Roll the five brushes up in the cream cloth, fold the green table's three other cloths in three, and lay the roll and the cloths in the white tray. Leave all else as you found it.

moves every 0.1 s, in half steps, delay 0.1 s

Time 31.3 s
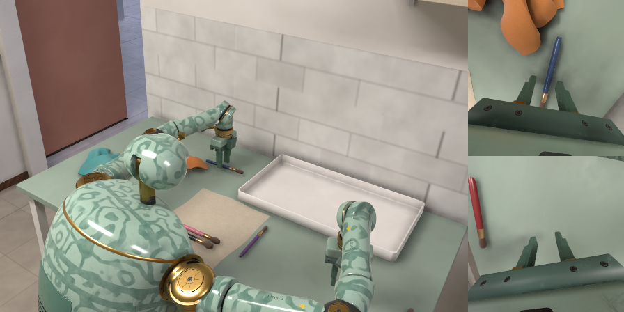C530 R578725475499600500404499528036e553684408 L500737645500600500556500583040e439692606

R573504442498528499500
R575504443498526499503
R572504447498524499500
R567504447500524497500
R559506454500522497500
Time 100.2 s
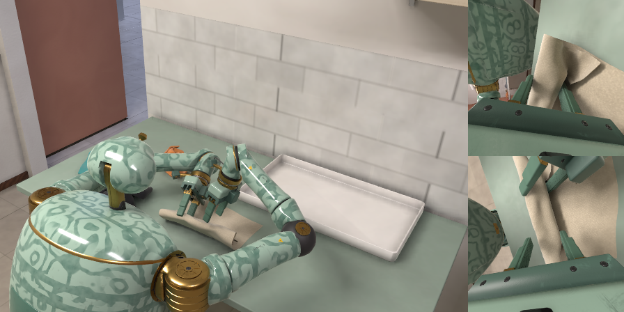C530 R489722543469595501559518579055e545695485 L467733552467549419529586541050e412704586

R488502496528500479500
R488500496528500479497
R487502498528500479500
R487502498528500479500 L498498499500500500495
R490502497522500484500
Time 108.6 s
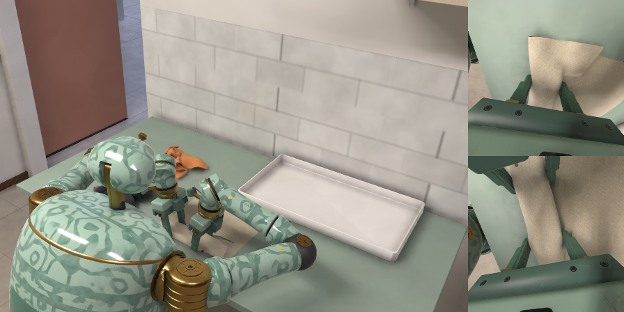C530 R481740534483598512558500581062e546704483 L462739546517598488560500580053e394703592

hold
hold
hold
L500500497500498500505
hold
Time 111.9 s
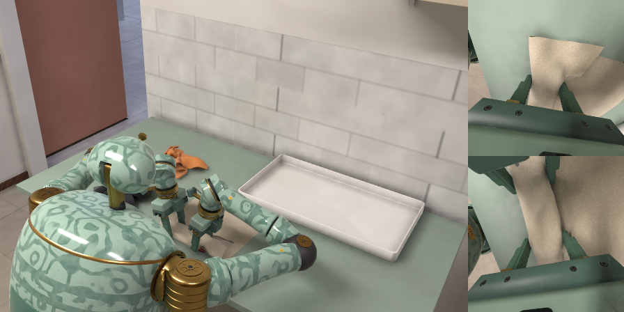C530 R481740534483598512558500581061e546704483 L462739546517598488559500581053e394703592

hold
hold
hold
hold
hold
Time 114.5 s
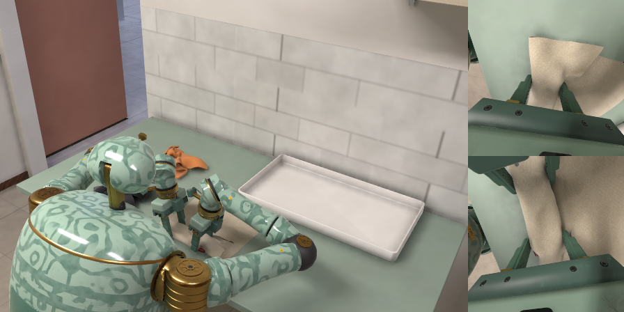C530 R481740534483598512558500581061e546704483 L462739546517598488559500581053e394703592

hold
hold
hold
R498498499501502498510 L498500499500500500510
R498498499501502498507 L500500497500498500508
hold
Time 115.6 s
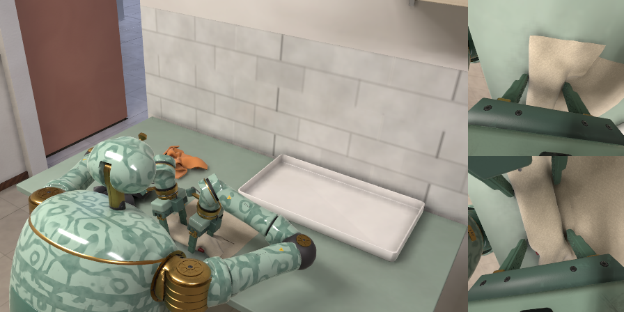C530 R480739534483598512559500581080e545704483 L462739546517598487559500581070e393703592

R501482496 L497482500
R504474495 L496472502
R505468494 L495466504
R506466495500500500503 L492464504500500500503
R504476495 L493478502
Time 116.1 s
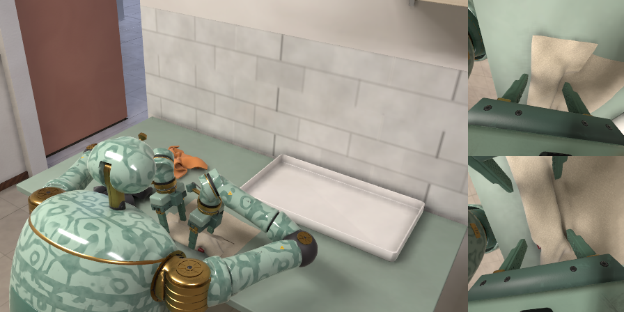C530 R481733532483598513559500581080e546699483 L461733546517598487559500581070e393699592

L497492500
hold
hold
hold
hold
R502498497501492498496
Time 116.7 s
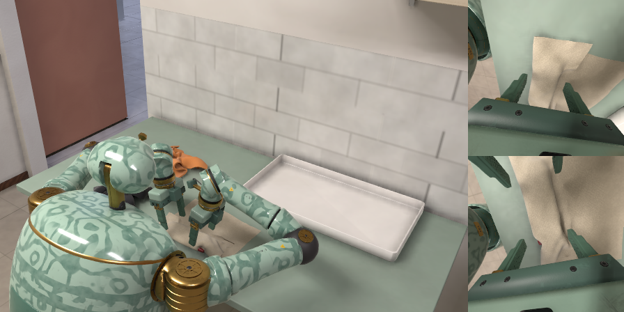C530 R482731532483598512559500581083e546699483 L460731547517598487559500581073e393698593

R504496491502484497500
R507496488502476494494
R509496484503468492500
R509494484503466492494
R509494484502466494500
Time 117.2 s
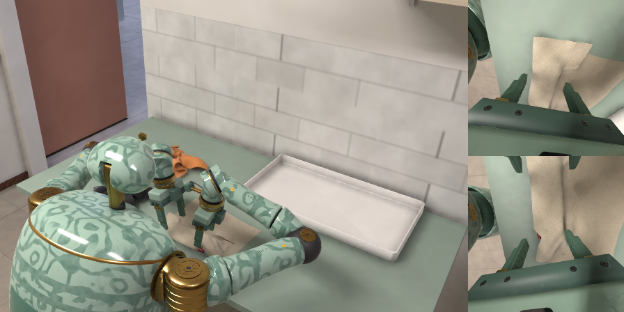C530 R484730529485598511541495591066e547696481 L460731547517598487559500581073e393698593

R506496485502466494494
R506498485502468494500
R506498485502468494495
R508498486502466494500
R507498488502466494495
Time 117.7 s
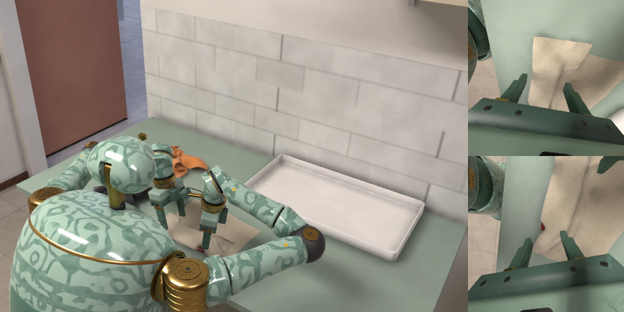C530 R486729525488599509510492599056e549693478 L460731547517598487559500581073e393698593

R504498488502466494500
R504498488502466494495
R503498490502466494500
R503500490501466496495
R502502491499468494500
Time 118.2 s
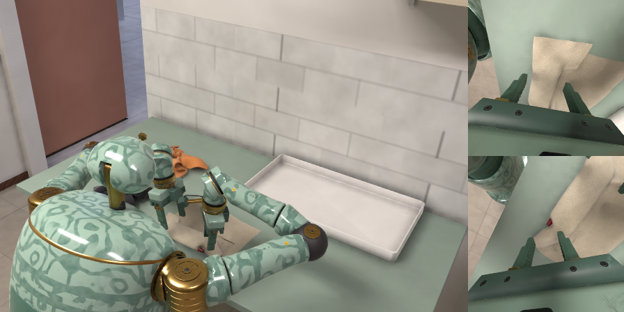C530 R487729523491599508477490597040e549689476 L460731547517598487559500581073e393698593

R502504491499468494495
R502504491501466496500
R502506491501466496494
R502506491501466496500
R500506493501466496496
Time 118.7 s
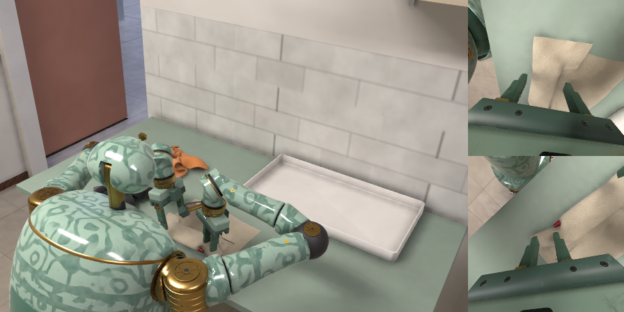C530 R488731521494600505447492584030e550687475 L460731547517598487559500581073e393698593

R502508494499466494500
R501508496499466494496
R499508494498468496494
R498506496500474497500
R500504497501482498500
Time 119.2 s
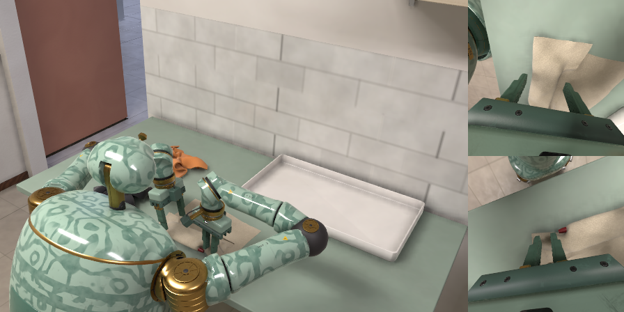C530 R488733519497600502423496564020e549686475 L460731547517598487559500581073e393698593

R500502497501490498500
hold
hold
hold
R500502500
R500508500
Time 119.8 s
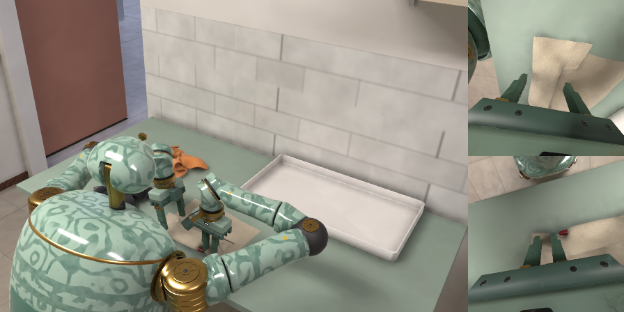C530 R488734519497600503419496559020e549685475 L460731547517598487559500581073e393698593

R498514499
R498516499499502502500
R498516499
R500516500
R500514500
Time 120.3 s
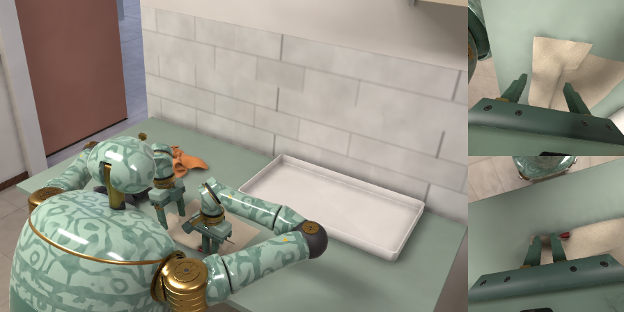C530 R488738519497600502420496559020e549688476 L460731547517598487559500581073e393698593

R498508499
R498504499
hold
R500500500498500499500
hold
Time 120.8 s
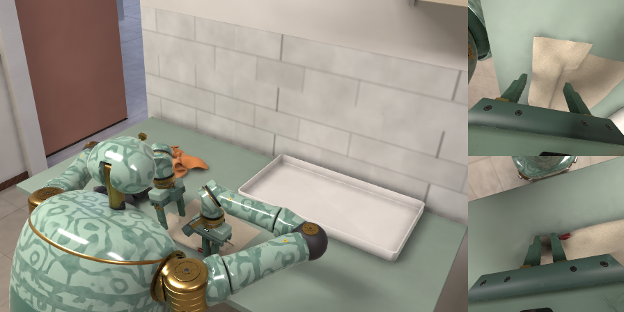C530 R488740519497600502420496559020e549689476 L460731547517598487559500581073e393698593

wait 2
R500500497
R498502499
R498504499
hold
R501502498
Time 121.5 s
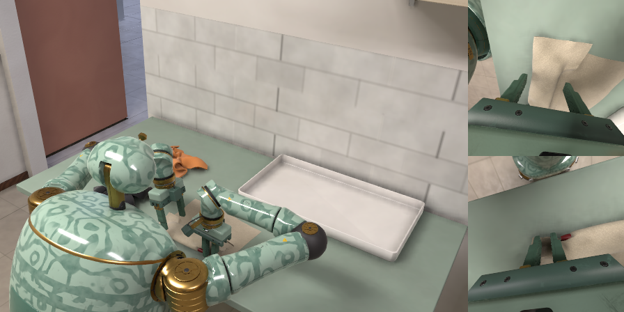C530 R488740519497600502420497559020e549689476 L460731547517598487559500581073e393698593

R500504500500500500505
R497504500
R496504502500500500509
R496504502
R496502502500500500513
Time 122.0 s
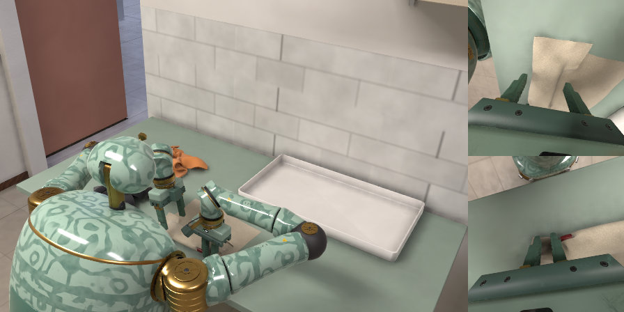C530 R488741519497600502420497559020e549689477 L460731547517598487559500581073e393698592

R494504501
R493502502502500501505
R495502504
R496504502500500500505
R495504504
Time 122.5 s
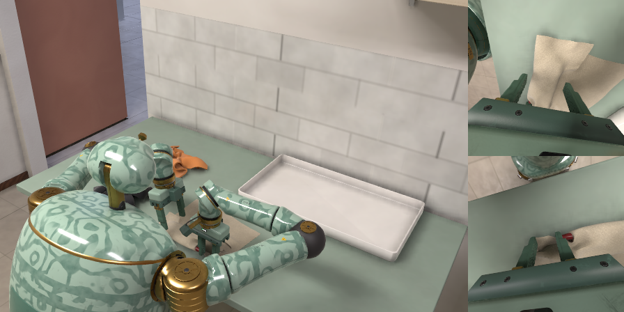C530 R487741520497600502420497559037e549689478 L460731547517598487559500581073e393698593

R495502504499500502504
R496502502
R496504502502500501505
R493504502
R493502502500500500505
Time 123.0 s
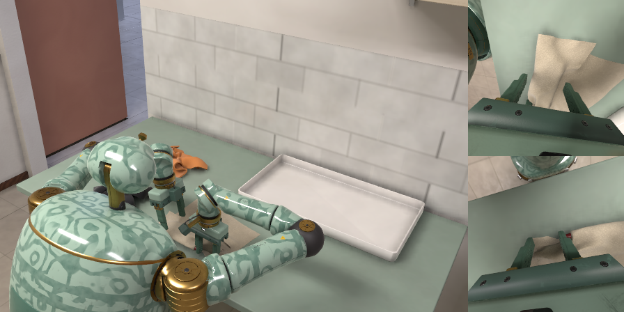C530 R486741521497600502420497559049e548689479 L460731547517598487559500581073e393698593

R495502504
R496502502
hold
hold
hold
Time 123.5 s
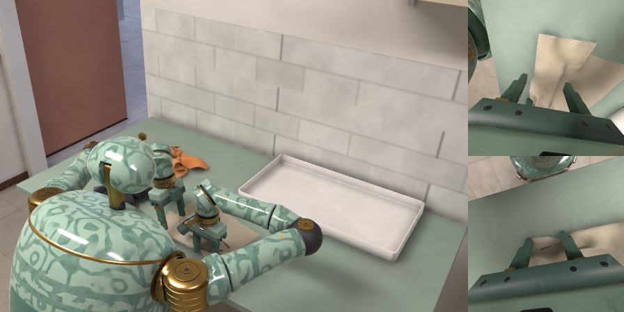C530 R485741522497600502420497560054e547689480 L460731547517598487559500581073e393698593

R497490498500498500497
R496478495
R498466493502500501497
R499460494 L498498499502500501496
R502470497500502500500 L500498500
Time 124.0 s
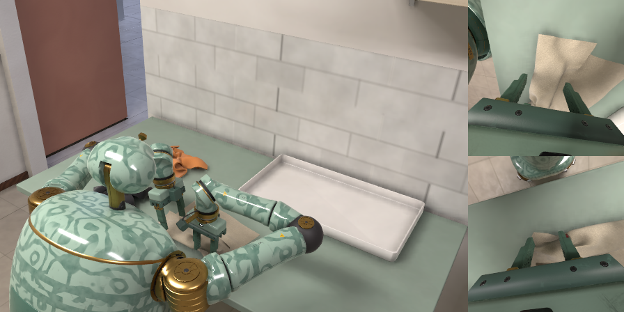C530 R485736521497600502419496559048e547687480 L460731547517598487559500581073e393698593

R504482498498508499500 L500498503500500500496
R509490502498518499500 L497498508502500501500
R512492504498528499497 L496498512502500504497
R514494505498534499500 L495498514502500504500
R512494507498534499500 L495498514503500502497
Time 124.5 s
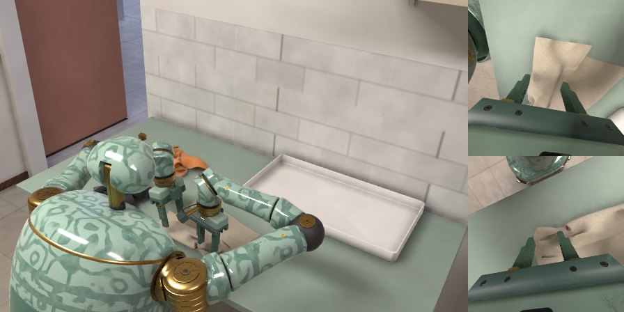C530 R487731521498600502430497571045e548685479 L460730549515598489559500581062e392697593

R510496507498534499500 L495496516505500504500
R511496506498536499497 L495496516504500505497
R512496507498536499500 L495498514502500504500
R511498508500536497500 L495498514502500504497
R511498508500534497500 L495498516504500505500
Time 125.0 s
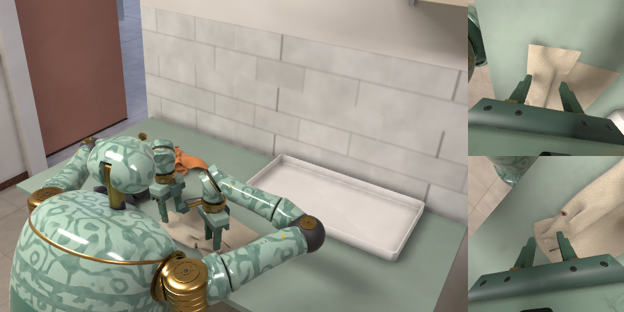C530 R490731523499600501458499591042e548685478 L459730553511599491559500581053e391694593

R512498507498534499500 L495498516505500504497
R512498507498536499500 L495498516505500504500
R510500507500536500497 L494498518502500504497
R510500507500534500500 L494500518502500504500
R510500507500534500500 L492500517505500504500
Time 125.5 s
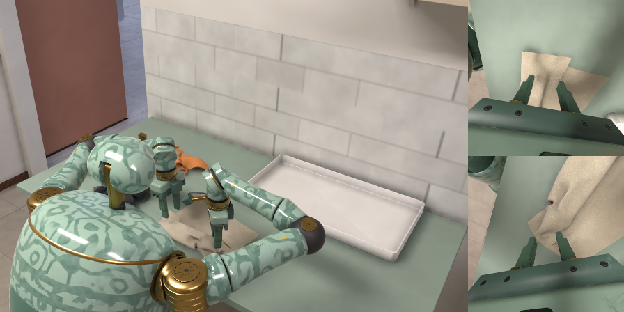C530 R493731526499600500490500600039e548686478 L457730558507600494559500581047e390692593

R510500507500536500500 L494500515505500504500
R510500507500536500500 L495500516502500504495
R511502508500534500500 L494502518502500504500
R508502509500534500497 L494504518504500505500
R508504506500536497500 L494504518
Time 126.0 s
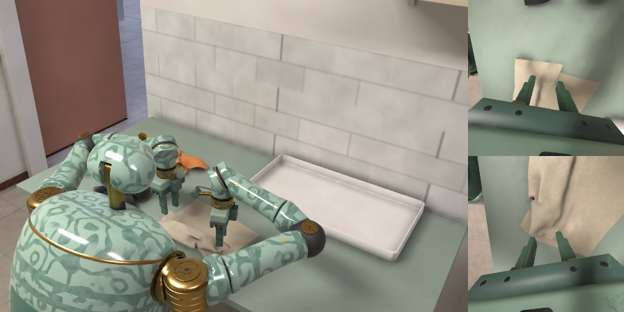C530 R497731528499600500524500597039e549688478 L456731563504600497559500581042e388690593

R508504506500536497500 L494502515503500502496
R507504508500534500500 L492502517503500502500
R508504506500532500500 L495502516502500504500
R506504505500526500500 L496504512502500504500
R505502504500518500500 L497502508503500502500
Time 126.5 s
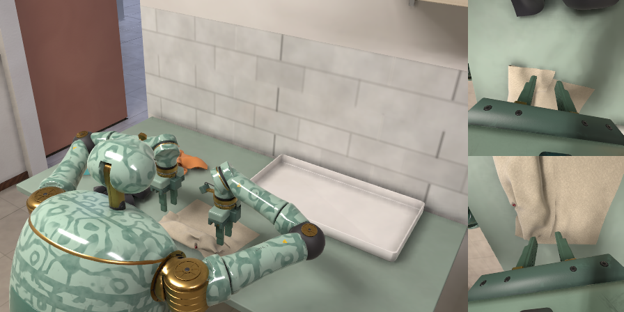C530 R499732530500600500553500585036e549691478 L455732568500600499559500581038e387689593

R502500501500510500500
L499498502
hold
L498500499
hold
R500502500 L501504498
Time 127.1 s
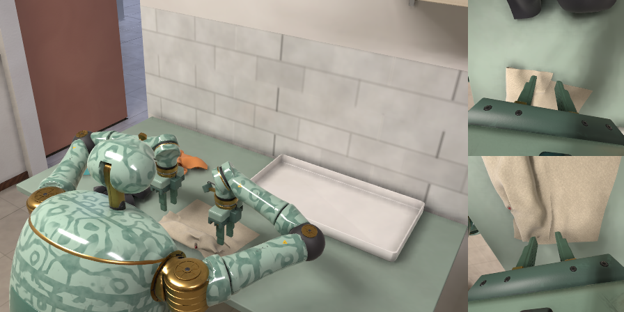C530 R499733530500600500559501581036e549692478 L454732569500600500559500581038e386688593

R500508500 L500508500500500500497
R498512499 L500514500
R498514499 L502518501
R498516499501500498500 L502518501
R500518497501500498497 L502518501
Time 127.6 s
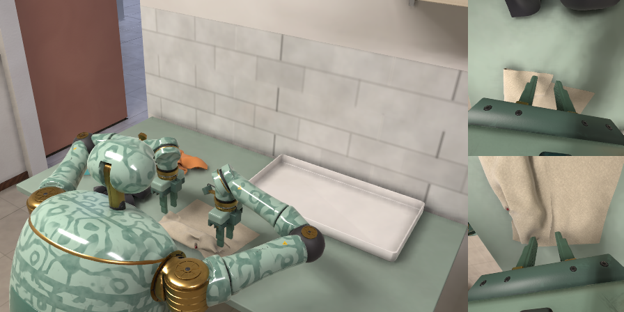C530 R499735531500600500559500581036e549693478 L455735569500600500559500581035e387690593

R500516497 L502518501
R500516500 L502518501
R500512500 L500514500
R498508499 L500508500498500499500
L500502500
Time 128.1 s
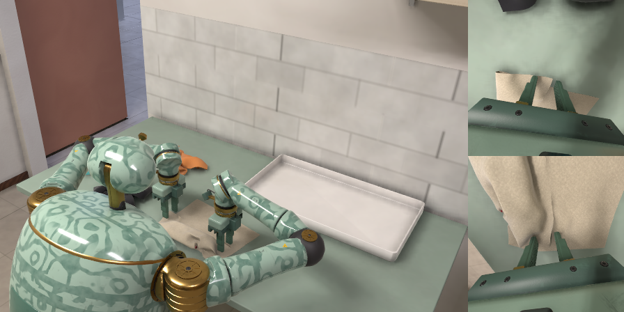C530 R499740531500600500559500581033e549696478 L455740570500600500559500581035e387693593

L500500500
hold
hold
R500500500500500500495 L500498497500500500494
hold
hold
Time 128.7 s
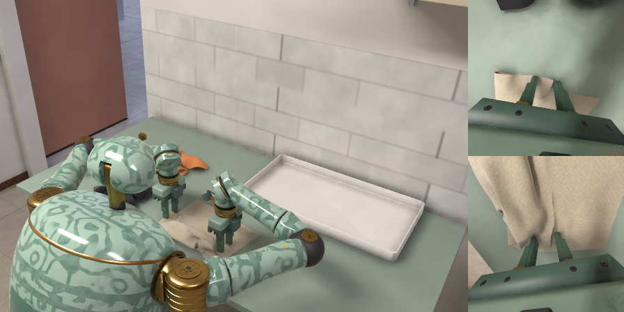C530 R499740531500600500559500581028e549696478 L455741570500600499559500581029e386694593

R500498497500500500494 L500500500500500500493
hold
hold
L498498499
R498498499500500500494 L498498499501500498495
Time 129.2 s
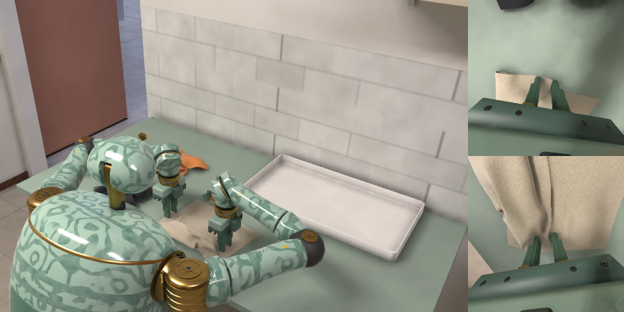C530 R499740530500600500559500581022e549696478 L455741570500600499559501581022e387694593

hold
hold
R500500500
R500500500500500500494 L498500499500500500494
hold
hold
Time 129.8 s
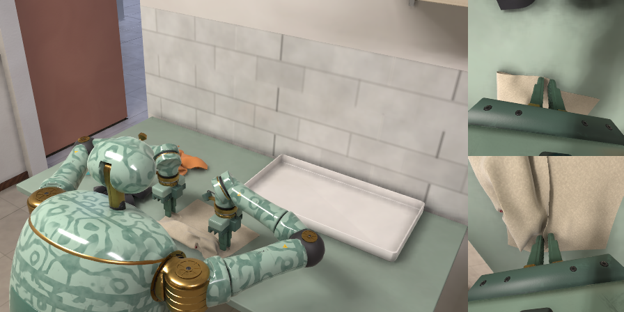C530 R499741530500600500559500581010e549696478 L455741570501600500559500581011e386694593

hold
R498498499500500500497 L500498500502500501497
hold
hold
R500500500500500500495 L498500499500500500495
hold
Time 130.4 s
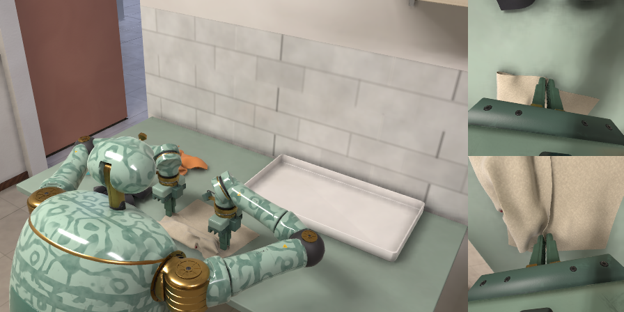C530 R499740530500600500559500581005e549696478 L455741570500600500559500581005e387694593

hold
hold
R498492499 L501492498
R500484497 L500482497
R498474496501500498500 L496470495
R498464496 L495464494
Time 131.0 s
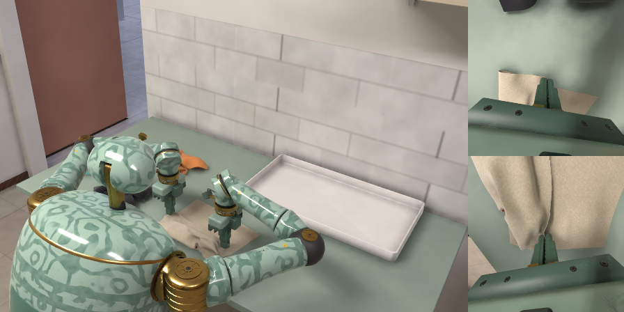C530 R499738530500600500559500581002e549695478 L455738569500600500559500581002e387693593

R496460492 L493460490
R496458489 L489458484
R494458488 L487458478
R494460485 L484460475
R492464481 L483464472
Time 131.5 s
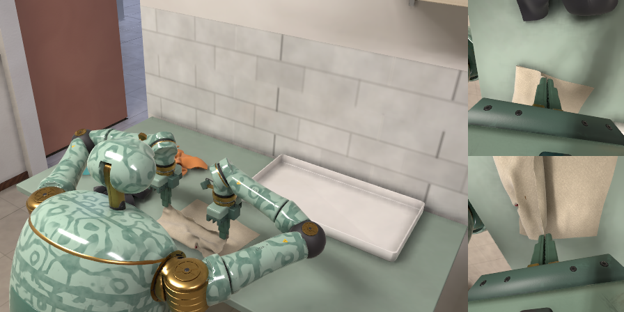C530 R498727528501600501559499581002e549689478 L452728565500600501559499581002e386687593

R490466477 L481466468
R486472475 L478470466
R483476470 L476474462
R481480466 L476480462497500500500
R480484463 L478482463
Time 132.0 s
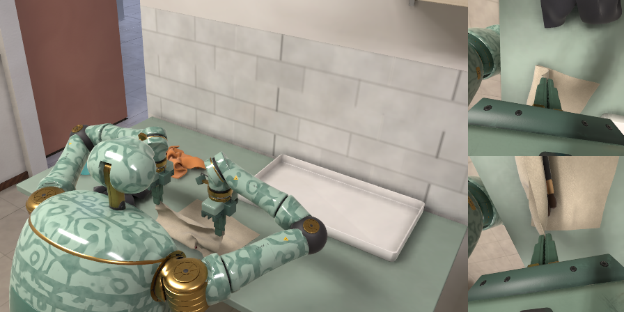C530 R495720521501600501559499581002e549685476 L447720557500600501559499581002e386682592

R484488468 L480488470
R487492478 L485494476
R493496490
R498500496 L498498496
hold
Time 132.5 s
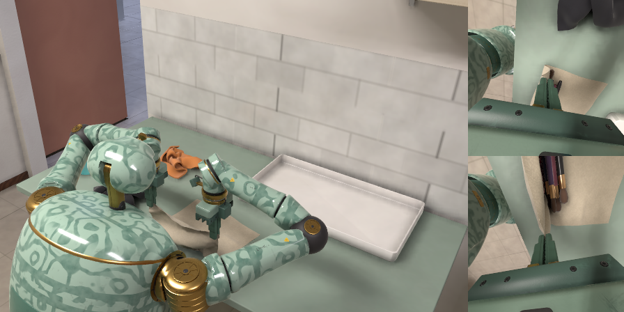C530 R491717515500600500559499581002e549684475 L443718551500600499559500581002e386682592

hold
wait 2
R502490501 L500492503
R505482504 L504484505
R507476508 L505476506
R508474509500502500500 L507474508503502500500
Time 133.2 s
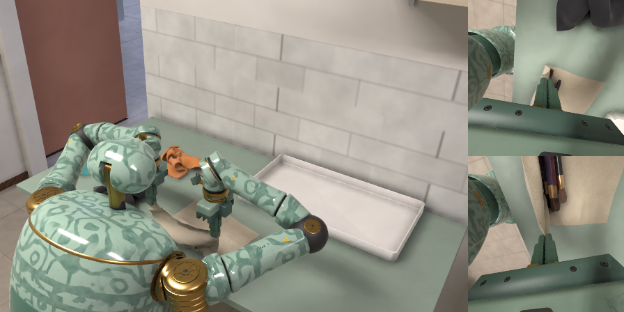C530 R492716516500600500559500581002e549682475 L443716551500600499559501581002e386681592

R510470510 L509472512
R512470511 L509472514
R513472512 L511472516
R514474515 L511472516
R515474516 L511472516
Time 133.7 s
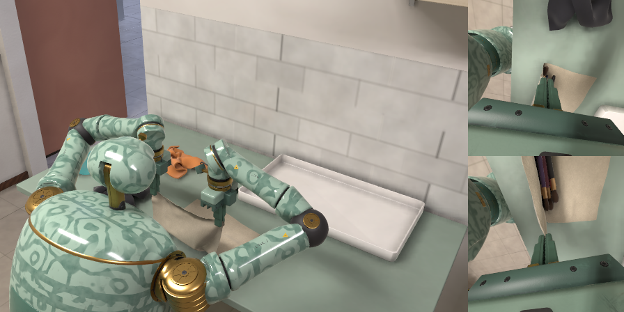C530 R495708519500600500559500580002e548677474 L446709555500600500560500580002e386675591

R514474518 L512474517
R514474518 L514476518
R514476518 L516476519
R513478520 L516476519
R513480520 L514480518
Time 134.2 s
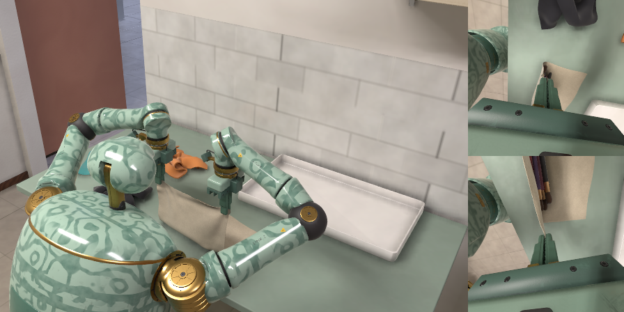C530 R499702524500600500559500580002e546671474 L450702560500600500559500580002e387670589

R511484516 L512484514
R507488510 L507488510
R505494504502500501500
L500498500
hold
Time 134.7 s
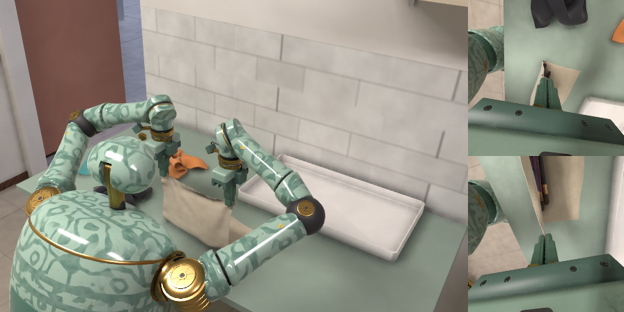C530 R502698528500600500559500580002e545669474 L453698564500600501559500580002e388667588

R498498499
hold
hold
hold
hold
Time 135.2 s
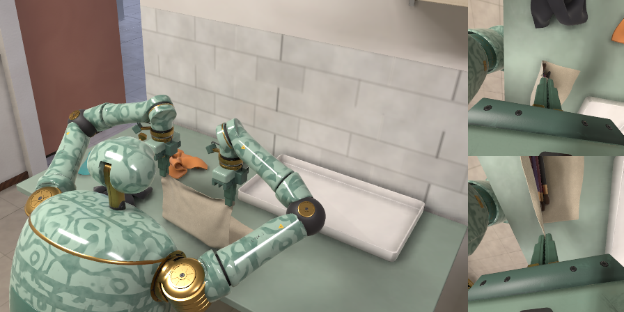C530 R502698528500600501559500580002e545669474 L453698564500600501559499580002e388667588

hold
hold
R502496501 L503494502
R505492504498502499500 L507490508
R508486506 L512486511498502499500
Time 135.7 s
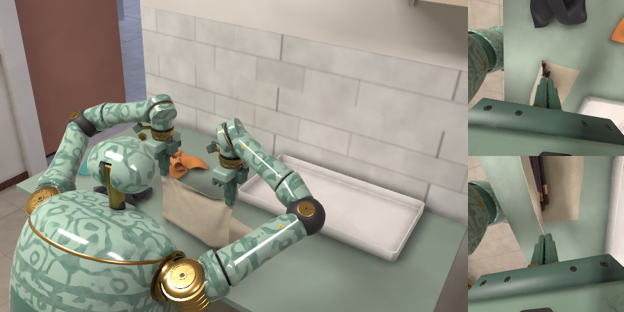C530 R502698528500600500560500580002e545669474 L453698564500600501559500580002e388667587

R510484507500504500500 L515484514498504499500
R511484508500504500500 L515484516500504500500
R510484507500504500500 L515484516500504500500
R508484506501504498500 L515484514501504498500
R508486506501504498500 L515484514501504498500
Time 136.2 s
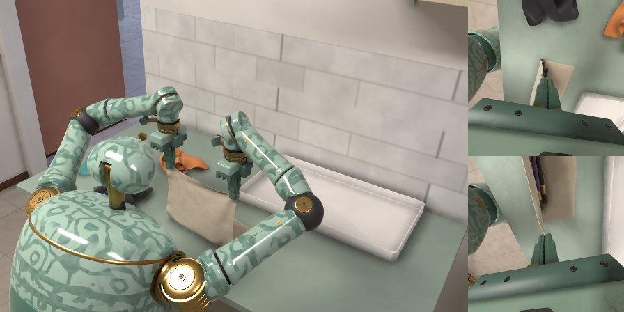C530 R505694530500600500562500578002e544665474 L458694568500600499562501578002e390663586

R508486506500504500500 L515484514500504500500
R508486506500504500500 L513486512500506500500
R508486503500504500500 L514488511
R506486502500504500500 L513488510501504498500
R506490502500504500500 L510490507
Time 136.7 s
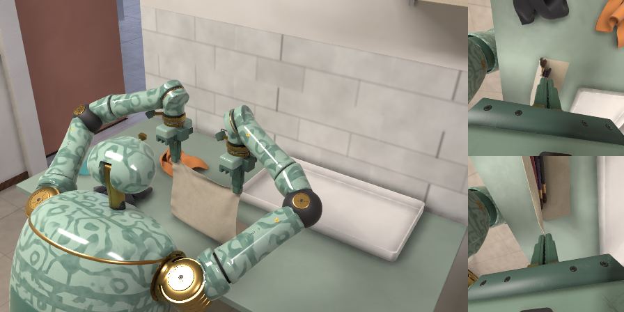C530 R508690532500600500565500576002e543663474 L462690572500600499565500576002e393660584

R503494502 L506492505500504500500
R500496500501502498500 L503496502
hold
hold
hold
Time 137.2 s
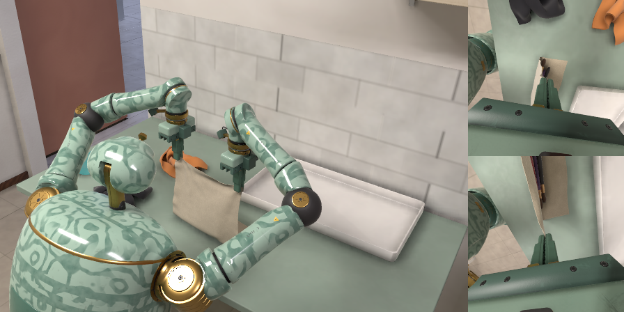C530 R508689532501600500567499574002e542662474 L463689573500600499567500574002e395659583

hold
hold
hold
L497498498
R493502490499500502500 L492502491
R484508481 L484508481
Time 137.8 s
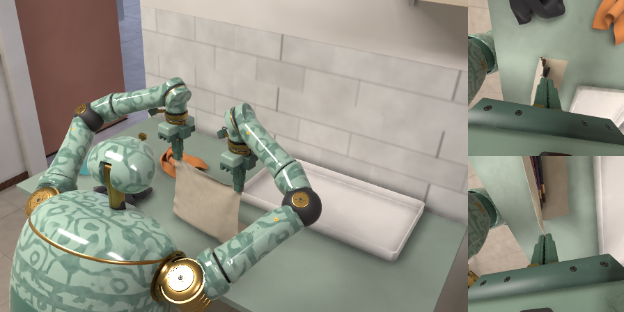C530 R508689532500600500567500574002e542662474 L463689573500600500567500574002e395659583

R476514472 L476516472502500501500
R468520466 L468522466
R468524463 L468524463
R468526463 L468526463
R468528463 L468528463
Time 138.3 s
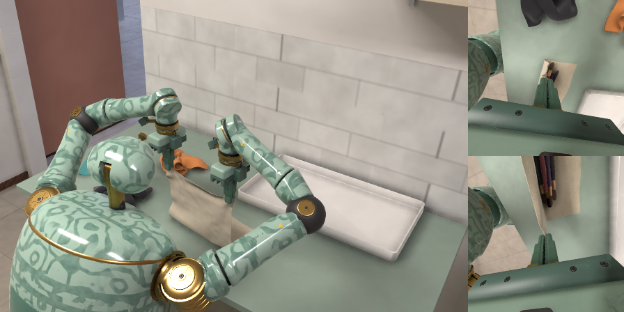C530 R501695524500600500567500574002e545666473 L456695565500600501567499574002e390663586

R468528466 L469528464
R470528467 L470530467
R470530467 L470532467
R471534468 L471534468
R471536468499502502500 L474536468
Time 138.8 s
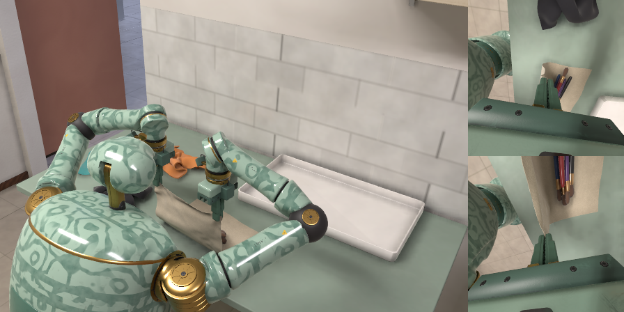C530 R493703515500600500567500574002e547673474 L447703556500600500567500574002e386670589

R472536467496502502500 L474536468499500502500
R474536468496500502500 L473536470498500503500
R473538472496500505500 L472538471495500504500
R473540472495500506500 L474542471494500505500
R476542475494500505500 L479542474492502507500
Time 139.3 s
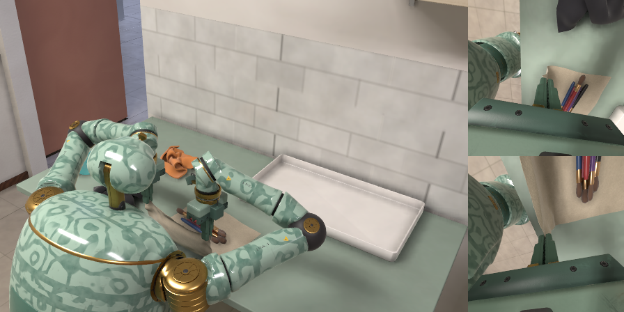C530 R485714507497600497567504574002e548683477 L440714548498600498566503575002e385678591

R483544480492500507500 L483544480492502507500
R490544487492500507500 L488544489492500507500
R496540495492500507500 L497540498492500507500
R500536500491500508500 L502538501491500508500
R503534502489500512500 L503536502490500510500
